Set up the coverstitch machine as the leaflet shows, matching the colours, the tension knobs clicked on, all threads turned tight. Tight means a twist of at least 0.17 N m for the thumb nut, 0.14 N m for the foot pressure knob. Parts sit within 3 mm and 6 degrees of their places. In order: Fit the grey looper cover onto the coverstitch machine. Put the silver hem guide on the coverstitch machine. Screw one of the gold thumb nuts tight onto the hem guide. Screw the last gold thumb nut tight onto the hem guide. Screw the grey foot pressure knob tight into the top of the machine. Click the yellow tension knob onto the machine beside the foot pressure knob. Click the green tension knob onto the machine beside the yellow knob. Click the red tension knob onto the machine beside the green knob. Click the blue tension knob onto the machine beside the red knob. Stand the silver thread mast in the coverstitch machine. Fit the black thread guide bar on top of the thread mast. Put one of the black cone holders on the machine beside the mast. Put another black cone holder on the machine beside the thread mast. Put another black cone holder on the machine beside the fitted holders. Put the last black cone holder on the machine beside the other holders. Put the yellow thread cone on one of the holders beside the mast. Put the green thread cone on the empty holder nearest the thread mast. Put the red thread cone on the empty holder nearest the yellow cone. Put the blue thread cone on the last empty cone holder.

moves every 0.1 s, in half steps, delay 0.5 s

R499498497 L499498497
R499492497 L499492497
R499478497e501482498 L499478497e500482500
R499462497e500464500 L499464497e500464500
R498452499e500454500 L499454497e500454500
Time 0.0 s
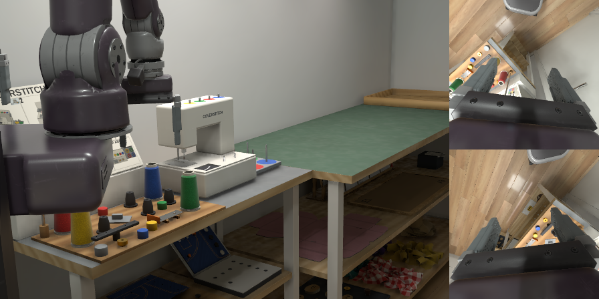C513 R462560538500600500400500491094e454443503 L381537539500600500400500490094e362437488

R499456497e500458500 L499456497e500456500
R499462497e502460507 L499462497e501458503
R499478497e502476507 L499478497e500474504
hold
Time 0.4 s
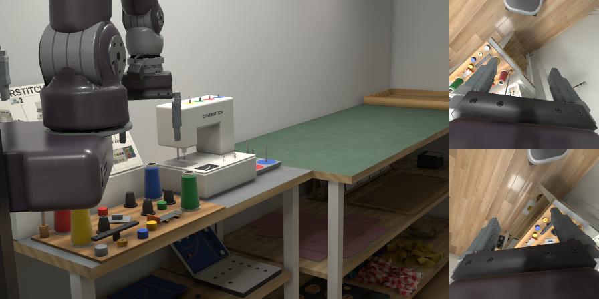C513 R462555538500600500400500491094e454439503 L381533539500600500400500490094e362433487

hold
hold
L499498497
hold
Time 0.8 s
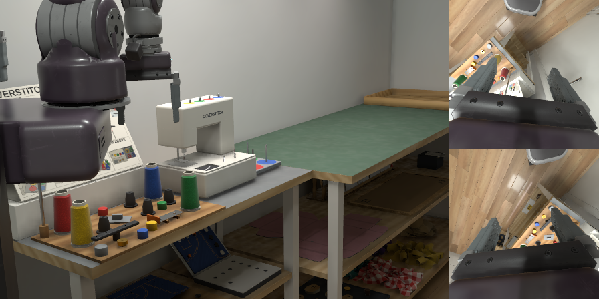C513 R462548538500600500400500491094e454431504 L381526539500600500400500490094e362425488

B499499502
B498496507
B496492513
B493487520
B491483526
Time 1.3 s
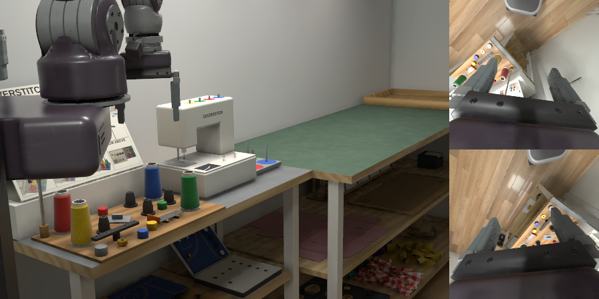C513 R462548538500600500400500491094e454431503 L381526539500600500400500490094e362425488

B490480532
B488477538
B486473544
B484469549
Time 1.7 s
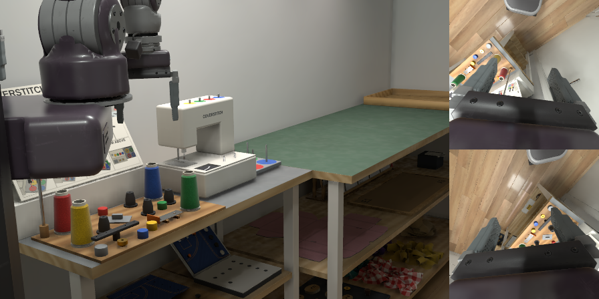C513 R461548539500600500401500488094e456431504 L380526537500600500401500487094e364425485

B483465555
B482462560
B481460564
B479457568
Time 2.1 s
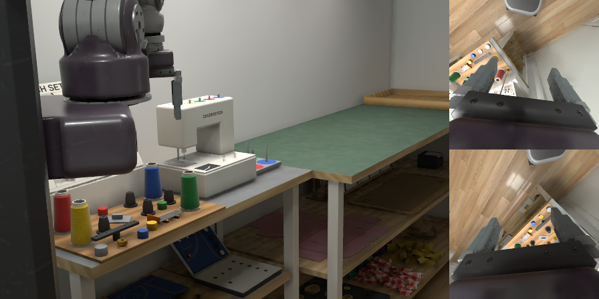C513 R462548541500600500403500477094e460431505 L382526530500600500403500476094e371425477

B478454572
B478452575
B477450578
B476448582
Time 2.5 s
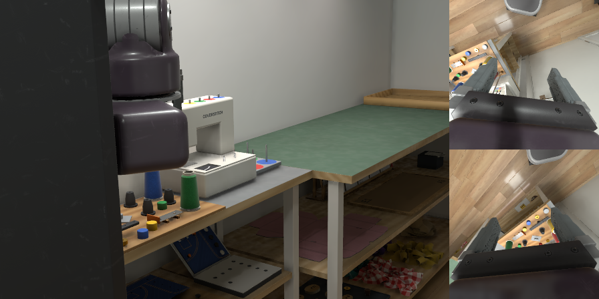C513 R463548545500600500408500460094e467431509 L386526520500600500408500460094e384425466

B476447584
B475446585
B475445586
B475444587
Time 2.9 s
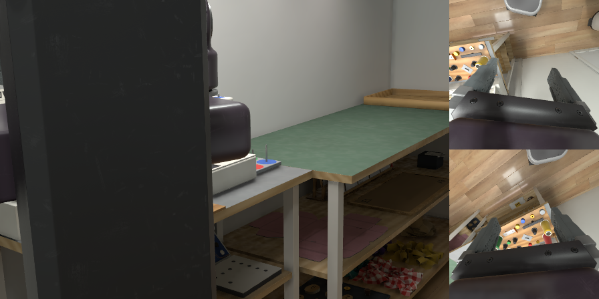C513 R463548549500600500419500441094e474431516 L393526508500600500419500441094e403425455

B475445587
B474444588
B475444587
B475445585
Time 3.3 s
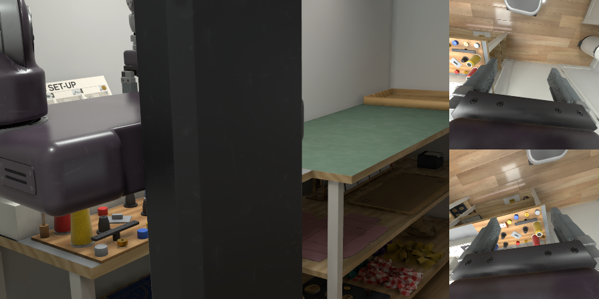C513 R461548554500600500436500423094e481431525 L404526497500600500437500422094e427425448

B476447584
B476448583
B477449580
B477451576
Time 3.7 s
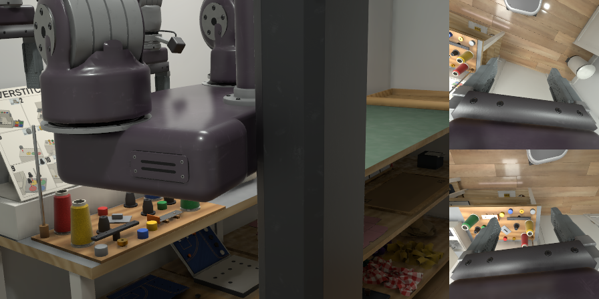C513 R459548559500600500458500409094e485431535 L418526489500600500459500409094e453425447

B478453574
B479456570
B480459565
B481462561
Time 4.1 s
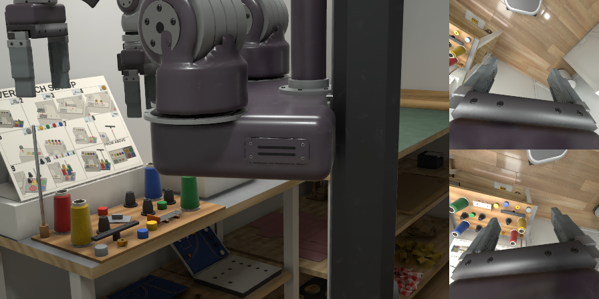C513 R455548563500600500481500402094e486431546 L433526485500600500482500402094e476425453

B483465556
B485468550
B486472545
B487476540
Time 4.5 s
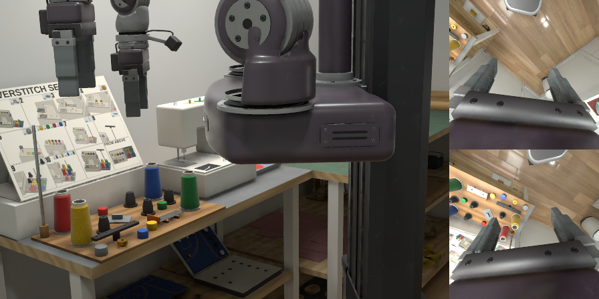C513 R451548565500600500502500400094e486431555 L445526485500600500503500400094e495425462

B489479534
R501498496 B492483527
B494487520
B495491514
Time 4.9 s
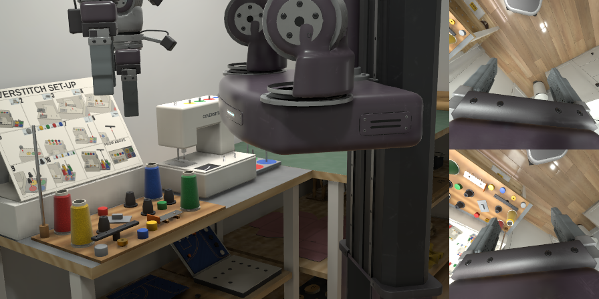C513 R448548566500600500519500402094e484431562 L455526486500600500519500402094e507425471

B497495508
hold
hold
hold
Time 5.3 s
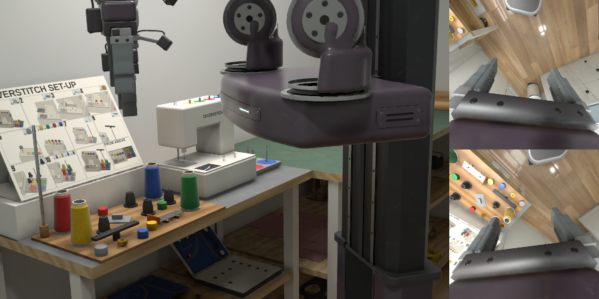C513 R446548567500600500525500403094e482431565 L460526487500600500526500403094e513425477

hold
hold
hold
R498516516500504500460 L503498493500498500500
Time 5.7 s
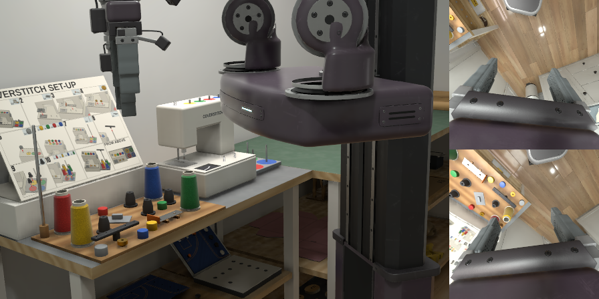C513 R446548567500600500527500404094e482431566 L460526487500600500527500404094e514425478

R492536531500510500460 L500498483500494500500
R488548538500522500464 L499500476500492500500
R486550542500532500500 L497500473500490500500
R488548543500536500500 L500498472500488500500
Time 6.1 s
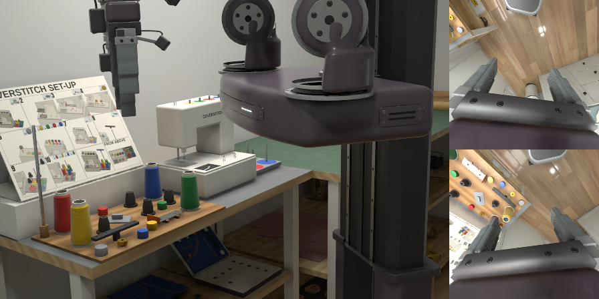C513 R446548567500600500527500404094e482431566 L460526487500600500527500404094e514425478

R489544539502536501500 L501498468500488500500
R490542537501538503500 L503498465500488500500
R491540535501538503500 L504498463499488502500
R493540536502538501500 L504498463497488501500
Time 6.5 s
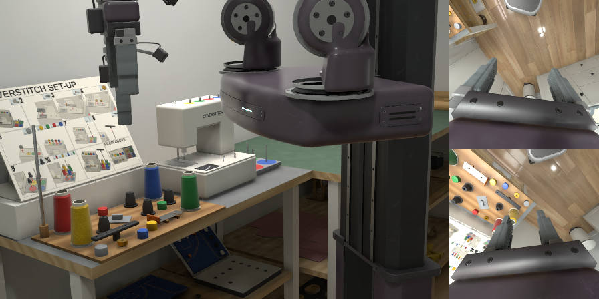C513 R443557574501600499512499401046e473437570 L460526483500600500532500405094e514425476

R490540537502538501500 L504500463498486499500
R488542538502538501500 L504500463500486500500
R490542537500538500500 L504498461500486500500
R490542537500538500500 L506498462498486499500
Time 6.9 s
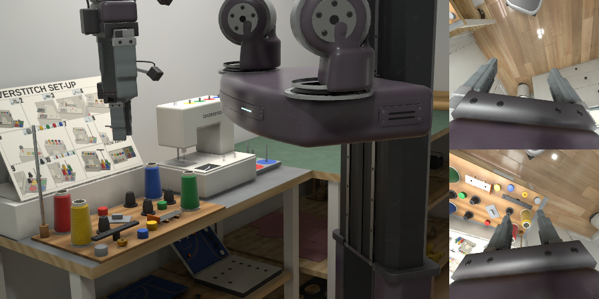C513 R440567582500600499485499401046e465445577 L459526476500600501541501409094e514425474

R491540535501538503500 L508498462498488499500
R491540535501538503500 L509500465500488500500
R490540537502538501500 L510500468500488500500
R488540536500536500500 L510498469500488500500
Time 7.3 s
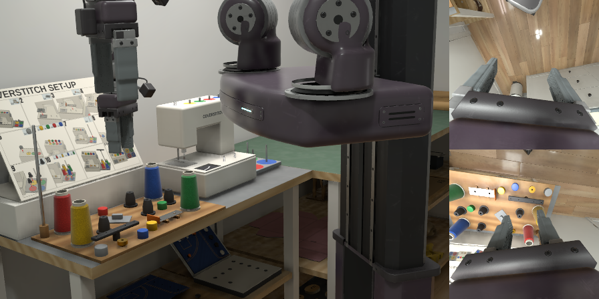C513 R437576590500600499459499409046e459453584 L459526468500600501550501413094e514425471

R488540536500536500500 L508498473498490499500
R491540535502538501500 L507498477497492501500
R491542535502538501500 L508500479499494502500
R491540535502538501500 L507498488500496500500
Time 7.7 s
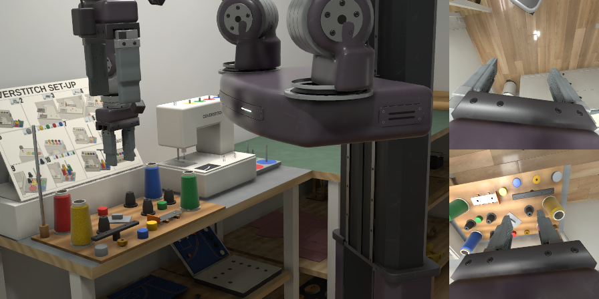C513 R435585598500600499435500424046e454462590 L460526460500600501558501418094e514425469

R489540534502536501500 L504498495
R488540536501536503500
R489542534499538502500
R492542533500538500500
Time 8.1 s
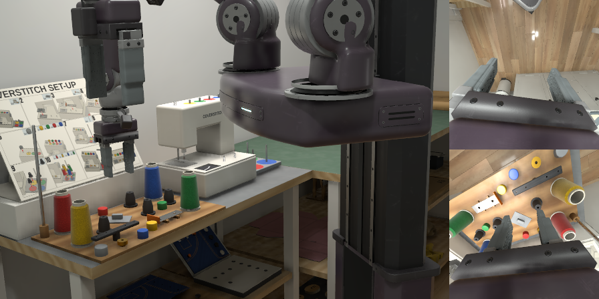C513 R432595606500600499417500445046e452471597 L461526455499600500563500422094e515425468

R490544532502536501500
R489550534502534501500
R492554531502530501500
R493550523501520503500
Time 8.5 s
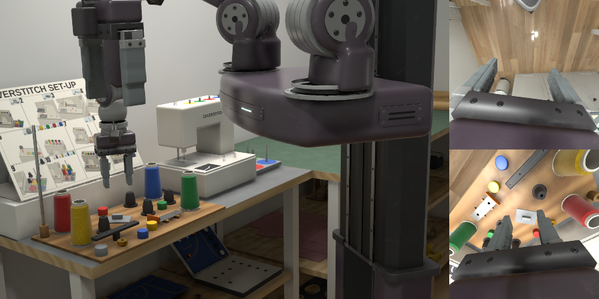C513 R429605615500600499404500473046e450481602 L461526455500600500563500423094e514425468

R497540514501510503500
R500520506
hold
R503496499500500500500
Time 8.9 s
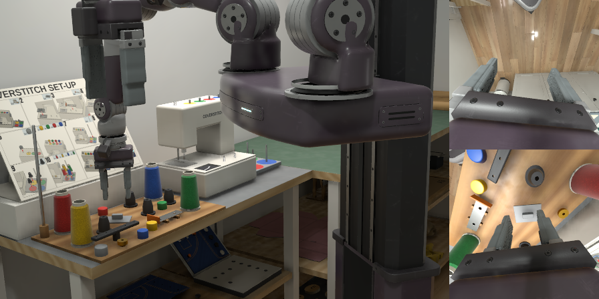C513 R427615621500600499400500495046e449493607 L461526455500600500563500423094e514425468

hold
R501498498
hold
hold
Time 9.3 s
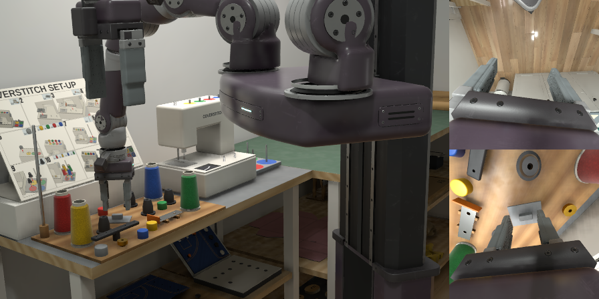C513 R426621623499600500400499499046e449499608 L461526455500600500563500423094e514425468

R503496499 L505498498
R503496497 L506498496
R503496497
hold
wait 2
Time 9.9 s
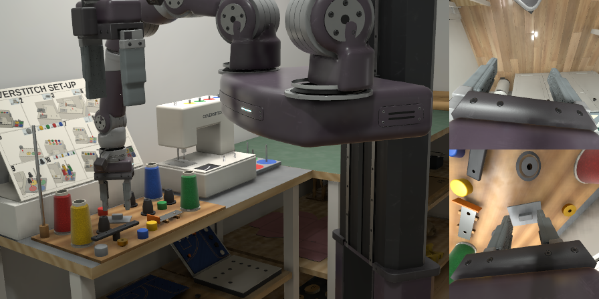C513 R426621623500600499400500499046e449499608 L461526455500600500563500423094e515425468

R502508501
R499520502502500501500
R499528502
R499528502
R502522501
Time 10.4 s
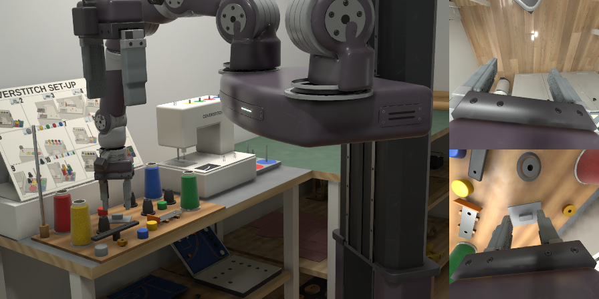C513 R426620623500600499400500499046e449499608 L462525455500600500563500423094e515425467

R503512499
R503504499
hold
hold
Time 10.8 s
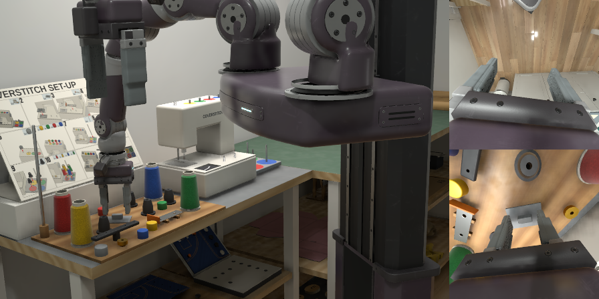C513 R425626623500600500400500499046e449505608 L462525455500600500563500423094e515425468

R501496498500500500460
R501496498500500500460
R502498501500500500468
R503498499
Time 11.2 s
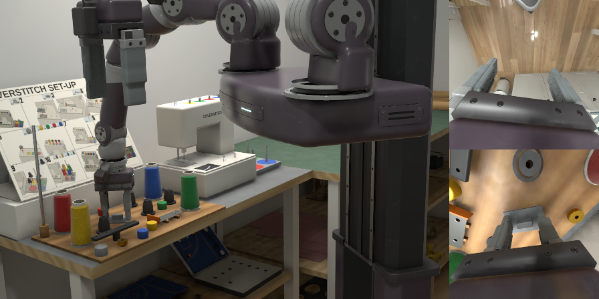C513 R425628623500600500400500499046e449507608 L462525455500600500563500423094e515425467

hold
hold
hold
R504480501
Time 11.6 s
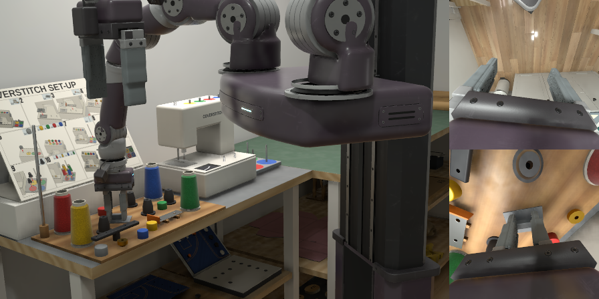C513 R425628624500600500400500499027e449507608 L462525455500600500563500423094e515425467

R509460505502498501500
R519440518500492500500
R532432529501486498500
R547436546501478498500
R560446555501470498500
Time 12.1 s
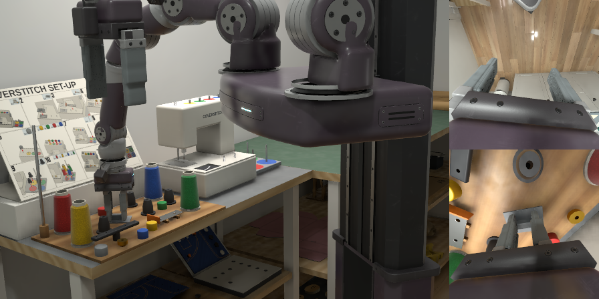C513 R425627624500600500400500499027e449506608 L462525455500600500563500423094e515425467

R571460566501466498500
R578470571501466498500
R582478570501466498500
R583480573503464499500
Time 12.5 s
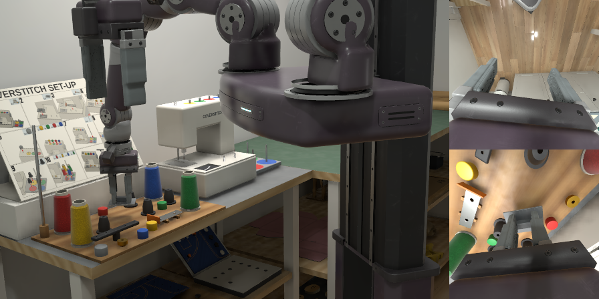C513 R431614630499600501401500489027e454493612 L462525455500600500563500423094e515425467

R585484569503464499500
R587484568503466499500
R589486569505466498500
R589486569507464498500
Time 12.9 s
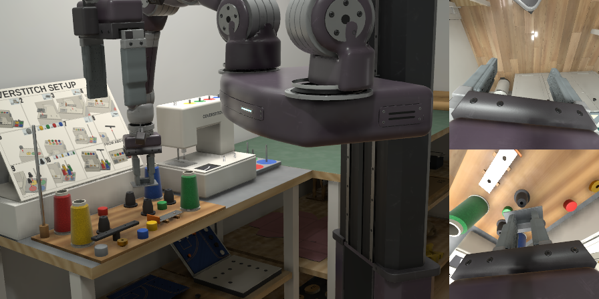C513 R447608644499600501406500465027e465486622 L462525455500600500563500423094e515425467

R586488572507464498500
R581490574509466499500
R570496574509472499500
R555502568506480500500
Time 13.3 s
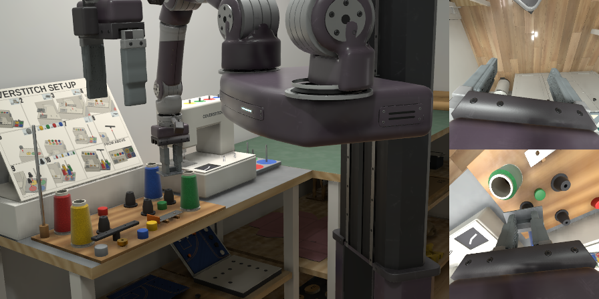C513 R464605659499600503418501443027e479484631 L462525455500600500563500423094e515425467

R537512549503488499500
R520516531
R508512514
R503504503
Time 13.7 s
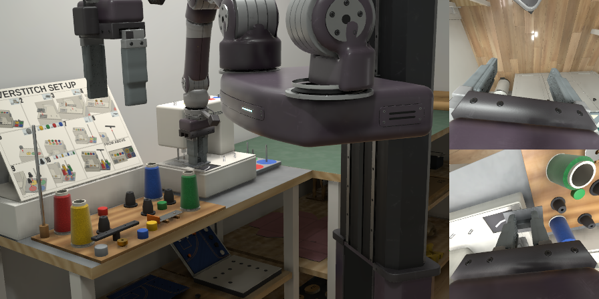C513 R480603674498600508434504425027e492485637 L462525455500600500563500423094e515425467

hold
hold
R497502501
R493506506
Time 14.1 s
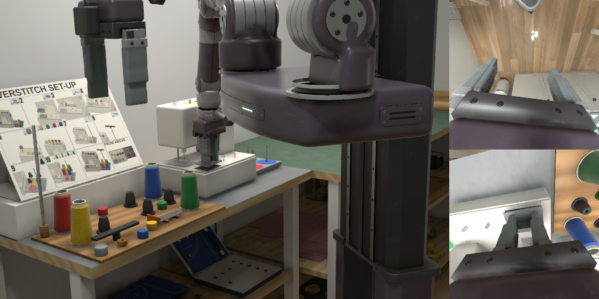C513 R486606682498600508438505422027e496491639 L462525455500600500563500423094e515425467

R494510504
R497510501
R501506498
hold
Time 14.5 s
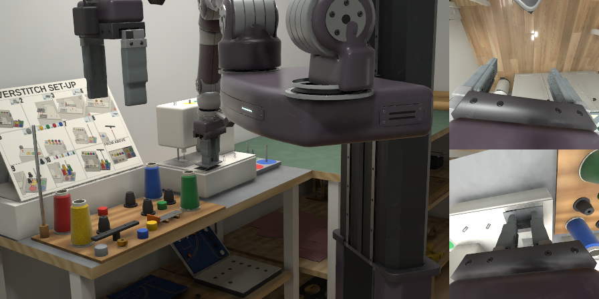C513 R485606682498600508438505422027e496491639 L462525455500600500563500423094e515425467

R502500494498500499500
R500500494496500499500
R500502496492500499500
R501502498490500498500
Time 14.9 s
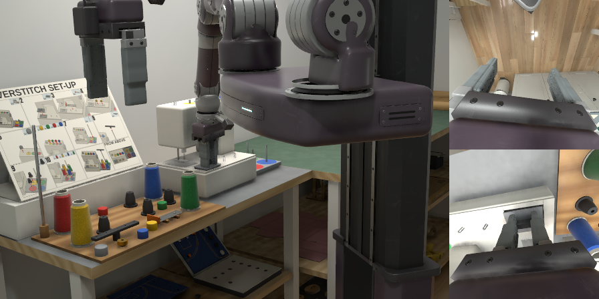C513 R484609683498600508438505422027e495494640 L462525455500600500563500423094e515425467

R501502498492500499500
R501500498494500498500
hold
hold
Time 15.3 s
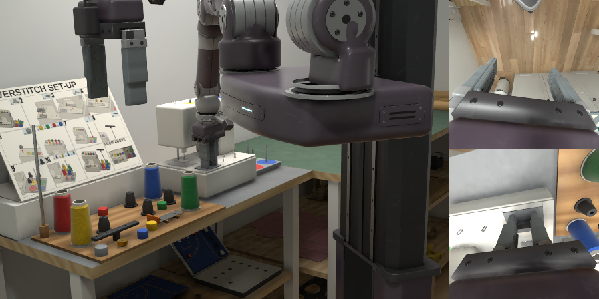C513 R484609682499600505438503422027e495495640 L462525455500600500563500423094e515425467

hold
R501500498500500500511
hold
hold
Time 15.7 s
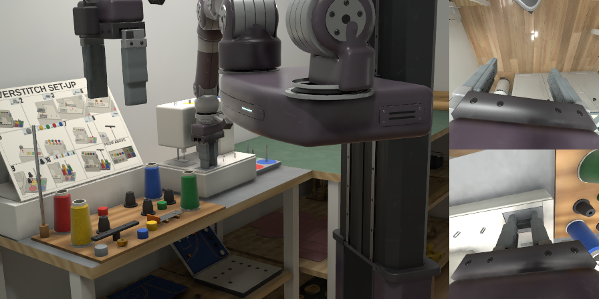C513 R484610682500600500438500421027e495497640 L462525455500600500563500423094e515425467

hold
hold
hold
R501482498
R500464496
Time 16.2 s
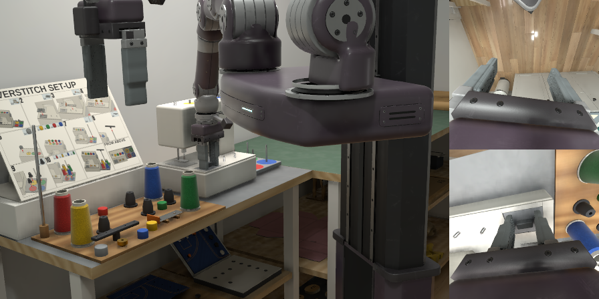C513 R484610682500600500438500421038e495498640 L462525455500600500563500423094e515425467

R497458486
R494468476
R495480481
Re502500490 Le499500502
Re506514485 Le499500502
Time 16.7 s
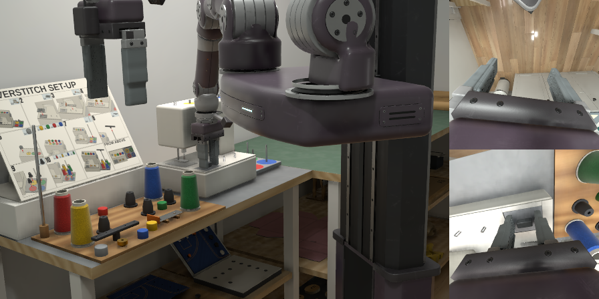C513 R484606682500600501438500421038e495494640 L462525455500600500563500423094e515425467

Re508514484
R503498499499500502478e506516483 Le498500499
R492492477501500503500e501500475
R476482446503500503500e489466468 Le498500499
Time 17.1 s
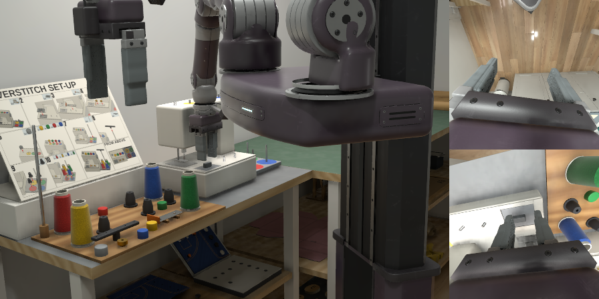C513 R483602679500600501438500422038e494489638 L462525455500600500563500423094e515425467

R463478419505500504500 L501500496
R455480406502500505500
R450486401499500502500
R448490401496498499500
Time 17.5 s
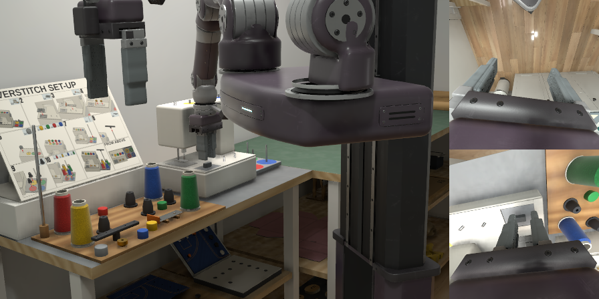C513 R483602678499600501438500422016e495491634 L462525455500600500563500423094e514425467

R448496401495498496500
R448502401495500496500
R449512403
R450526406501500503500
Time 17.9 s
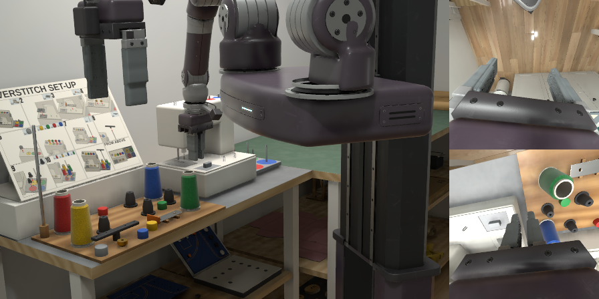C513 R473598659497600503438500422016e488480626 L462525455500600500563500423094e514425467

R453536416508500512500
R460538431514500518500
R468534449518500520500
R476526463514500518500
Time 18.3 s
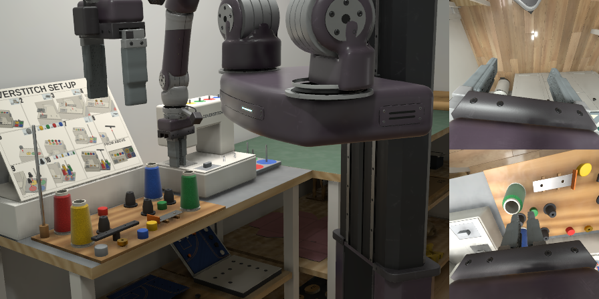C513 R462599639500600501438501421016e478477617 L462525455500600500563500423094e515425467

R485520473510500512500
R487516478508500512500e509524471
R481518476506498513500
R480520475503498514500
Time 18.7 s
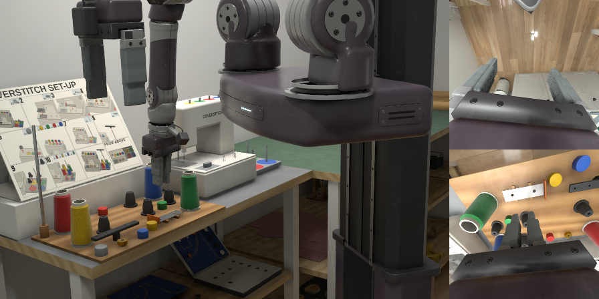C513 R453607625490599510438502421016e473483605 L462525455500600500563500423094e515425467

R485526477503500510500
R492530482e477526504
R498520489
hold
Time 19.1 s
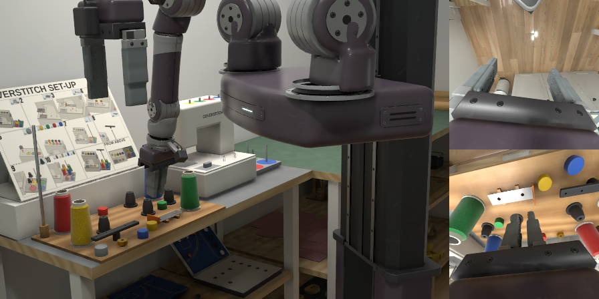C513 R450612620481597517438502421016e477490596 L462525455500600500563500423094e515426468

R501498498499500502500
hold
hold
R502510501
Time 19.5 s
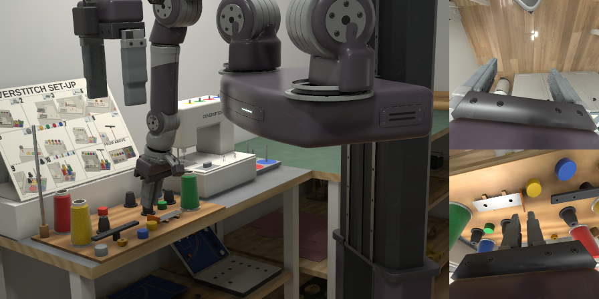C513 R448617616477596518438500421016e473494596 L462525455500600500563500423094e515425468

R501522503e488522510
R501530503e484528513 Le502500501
R502528501
R500520500
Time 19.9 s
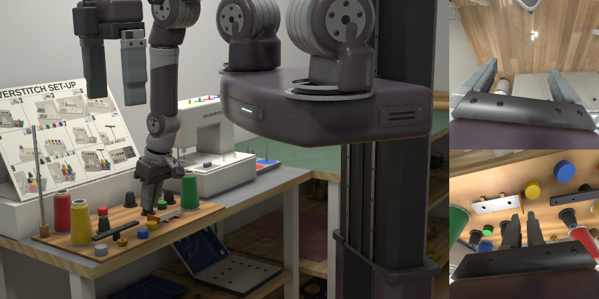C513 R447617616477596518438499421016e473495596 L462525455500600500563500423094e515425468

R503512499
hold
R503498499
hold
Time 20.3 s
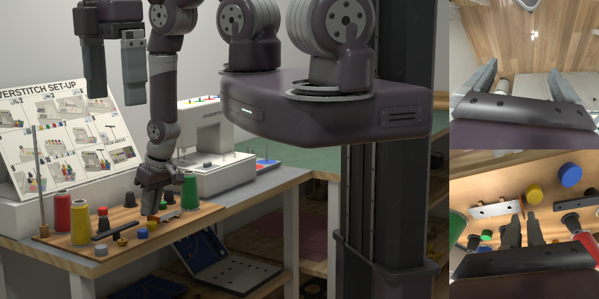C513 R447623616477596518438499421016e471500598 L462525455500600500563500423094e515425468

R501498498502500501484
hold
hold
hold
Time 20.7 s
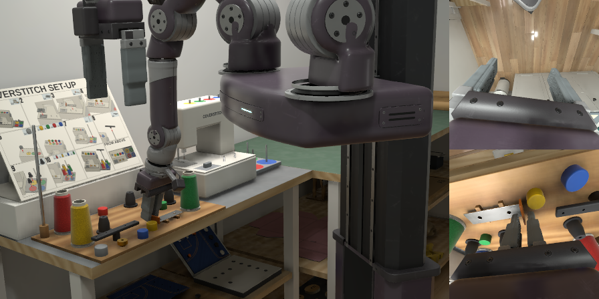C513 R447625616477596518438499421016e471502598 L462525455500600500563500423094e515426468

hold
hold
R502498501e492498510
Re478494524
